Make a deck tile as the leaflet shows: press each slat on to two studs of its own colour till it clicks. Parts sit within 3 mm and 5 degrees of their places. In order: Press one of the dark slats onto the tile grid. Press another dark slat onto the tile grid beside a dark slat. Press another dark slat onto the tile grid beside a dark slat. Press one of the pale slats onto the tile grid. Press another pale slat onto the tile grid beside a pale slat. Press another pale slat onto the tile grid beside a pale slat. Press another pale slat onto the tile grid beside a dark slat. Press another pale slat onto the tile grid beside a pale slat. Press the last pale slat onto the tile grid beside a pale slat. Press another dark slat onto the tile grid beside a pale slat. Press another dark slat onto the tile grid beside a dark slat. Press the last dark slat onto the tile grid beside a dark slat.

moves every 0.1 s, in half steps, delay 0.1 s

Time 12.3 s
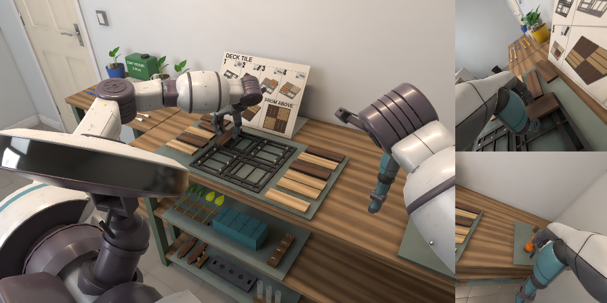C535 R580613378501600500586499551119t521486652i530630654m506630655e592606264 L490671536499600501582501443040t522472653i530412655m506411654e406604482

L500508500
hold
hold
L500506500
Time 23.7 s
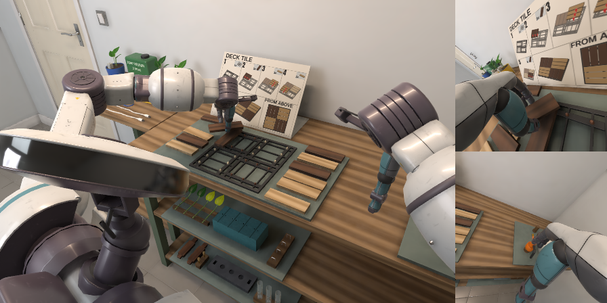C535 R580612378501600500586499551119t521486652i530630654m506630655e592605264 L488662542495599512519513403040t521473653i530413655m506412654e387594480

L527500474505458503500
L525502475503458503500
L525502475503460503500e579496497
L525502475503460503500
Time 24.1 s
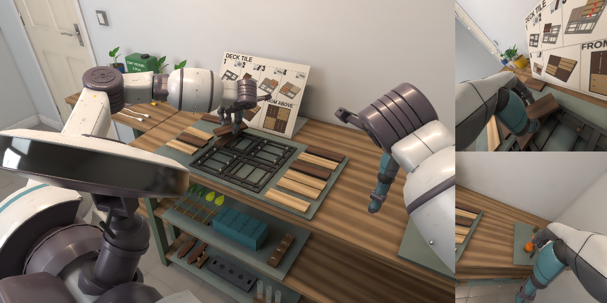C535 R580613378501600500586499551119t521486652i530630654m506630655e592605264 L493662537491599513547516413040t521473653i530413655m506412654e402594481

L525500475505460503500
L525506475503462503500e570498490
L522510478503466501500e569484486
L516512484503474501500
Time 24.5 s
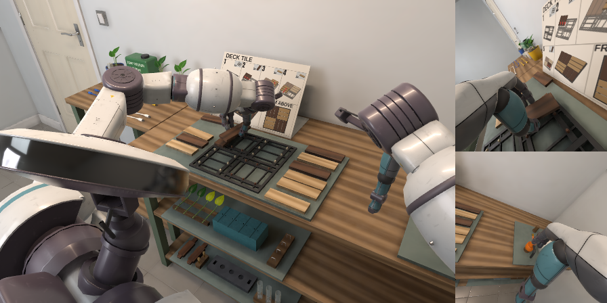C535 R580613378501600500586499551119t521486652i530630654m506630655e592606264 L498663531486598513572519433040t521473653i530413655m506412654e417594480

L510516491503484501500
L503520495501492502500
L502514499
hold
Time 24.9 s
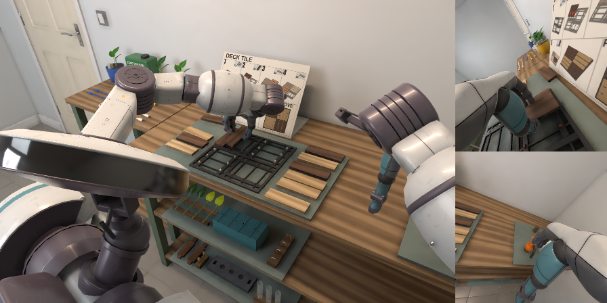C535 R580613378501600500586499551119t521486652i530630654m506630655e592605264 L501666529484598513580520443040t521473653i530413655m506412654e424594478

L500502500
hold
hold
hold
L500504500
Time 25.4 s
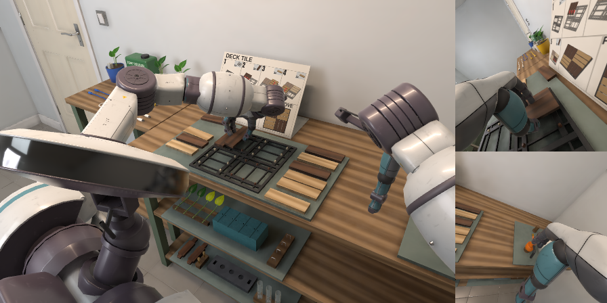C535 R580613378501600500586499551119t521486652i530630654m506630655e592605264 L501667529484598512580520443040t521473653i530413655m506412654e425594478

L499506498501498497500
L499508498
L499508498
L500508500
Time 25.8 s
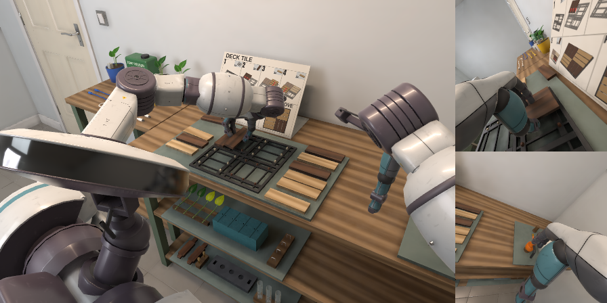C535 R580613378501600500586499551119t521486652i530630654m506630655e592605264 L501669529485598513581520444040t521473653i530413655m506412654e424595479

L500506500
L500504500
L500504500
hold
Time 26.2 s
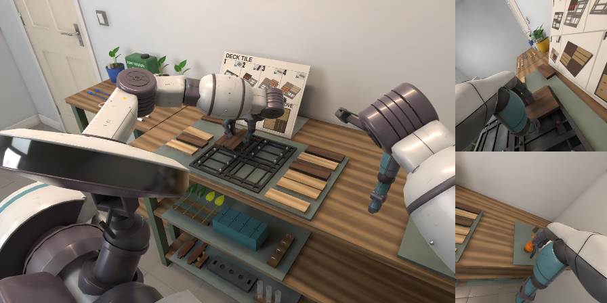C535 R580613378501600500586499551119t521486652i530630654m506630655e592605264 L501670529485598513581520444040t521473653i530413655m506412654e424596479

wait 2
Lt501494499i500504499m500502500
Lt500501500i500501500m500501500
Li500499500m500499500
hold
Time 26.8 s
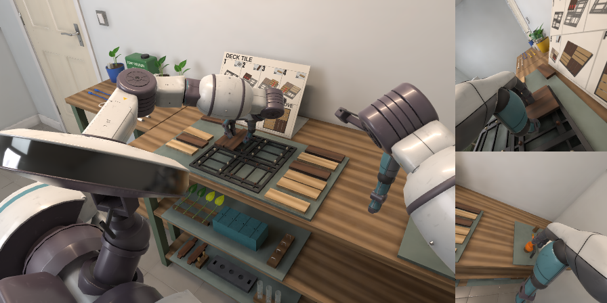C535 R580613378501600500586499551119t521486652i530630654m506630655e592605264 L501670529485598513581520444041t521474653i530413655m506412654e424596479

Lt500500499i500498500m500498500
Lt500501500m500498500
Lt500503500i500495500m500496500
hold
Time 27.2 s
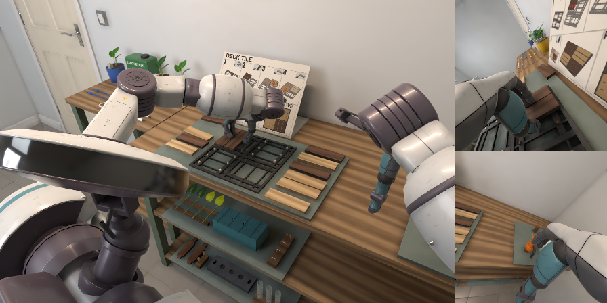C535 R580613378501600500586499551119t521486652i530630654m506630655e592605264 L501670529485598513581520444044t521475653i530411655m506410654e424596479

hold
hold
hold
L500498500
L504494499497500499500
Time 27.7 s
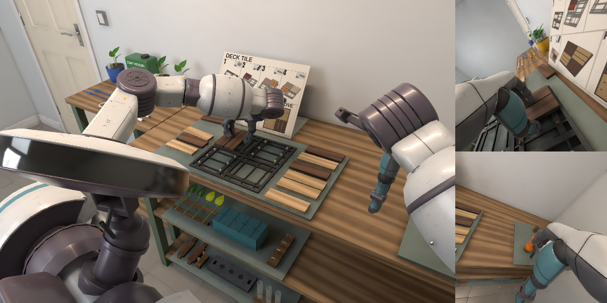C535 R580613378501600500586499551119t521486652i530630654m506630655e592605264 L501670529485598513581520444050t521477653i530407655m506407654e424596479

L510486497494502494500
L516484491490502489500
L522488484489500487500e497490499
L525496481490500489500e506494498
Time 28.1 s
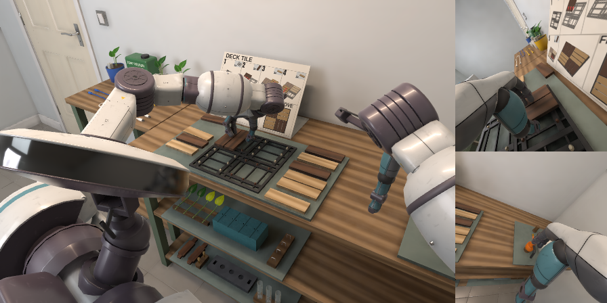C535 R580613378501600500586499551119t521486652i530630654m506630655e592605264 L503668528489599509581514443050t521477653i530407655m506407654e423595479

L522502484493500492500
L515512489
L509516495
L504514499
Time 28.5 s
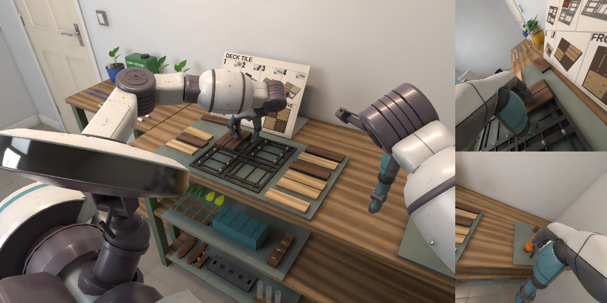C535 R580613378501600500586499551119t521486652i530630654m506630655e592605264 L508669524495600504582507442050t521477653i530407655m506407654e424595479

L500508500
hold
hold
L500500500497500499500
L500492500i499500500
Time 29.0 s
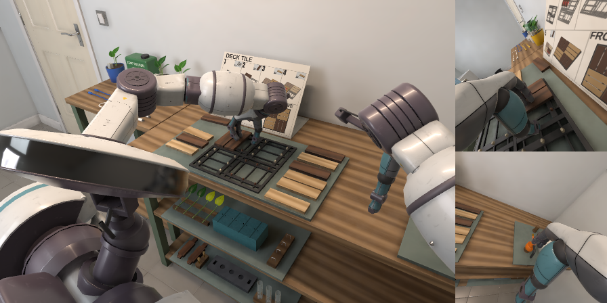C535 R580613378501600500586499551119t521486652i530630654m506630655e592605264 L508669524494600505582507443050t521477653i530407655m506407654e425596479

L499478503i499501500
L497468505500504500500
L493470511500510500500
L487482519500518500500
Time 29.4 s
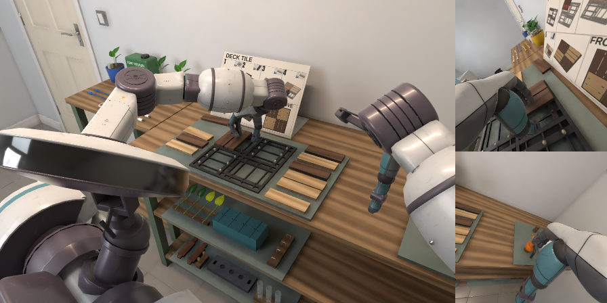C535 R580613378501600500586499551119t521486652i530630654m506630655e592605264 L508666524495600504581506442050t521477653i529407655m506407654e424594479

L480494534498526501500i501500500
L476500542497534499500e449490506
L472500545499538498500e441492507
L472498545499538498500e437496506
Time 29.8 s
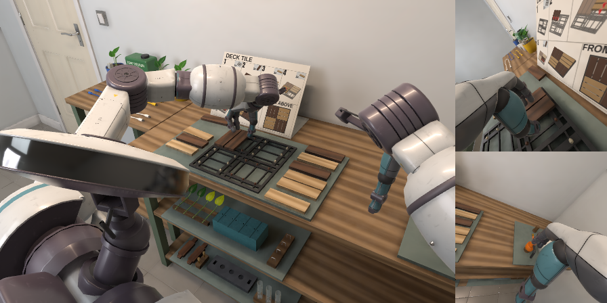C535 R580613378501600500586499551119t521486652i530630654m506630655e592606264 L504664530495600504569506428050t521477653i530407655m506407654e417593479

L472500545499538498500e437502506
L473500547499540498500e436502504
L473502547499540498500e435502502
L474500549499540498500
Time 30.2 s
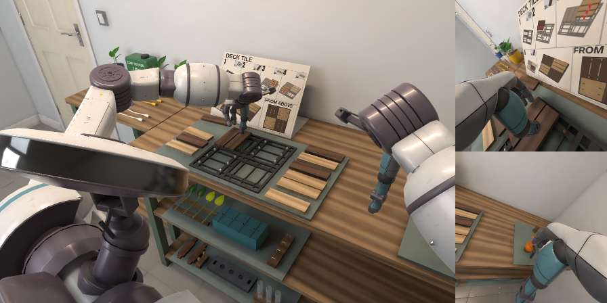C535 R580613378501600500586499551119t521486652i530630654m506630655e592605264 L499663540496600504547505412050t521477653i530407655m506407654e404592480

L471498547499538498500
L471500545499538498500
L473500547499540498500
L473502547499540498500
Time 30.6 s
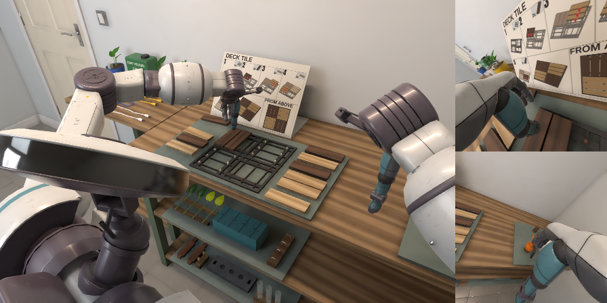C535 R580613378501600500586499551119t521486652i530630654m506630655e592605264 L494663548497600504524504403050t521477653i530407655m506407654e392594481

L473500547499540496500e446514496
L473500547499538496500e452508495
L471498547499538496500
L473500547499540498500
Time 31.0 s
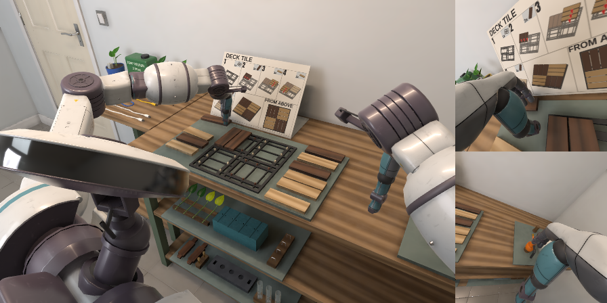C535 R580613378501600500586499551119t521486652i530630654m506630655e592606264 L487663559499600503492503400050t521477653i530407655m506407654e382597480

L472500549499540498500
L474500549499538498500
L473506547499538496500
L474508544499536496500e487518500
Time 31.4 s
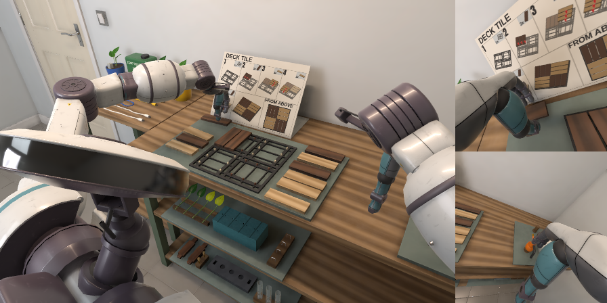C535 R580613378501600500586499551119t521486652i530630654m506630655e592605264 L482663569499600502465502406050t521477653i530407655m506407654e376600480

L479514538499530498500e496516501
L485516530499524498500e501514502
L491516518499514498500
L494512508499506498500
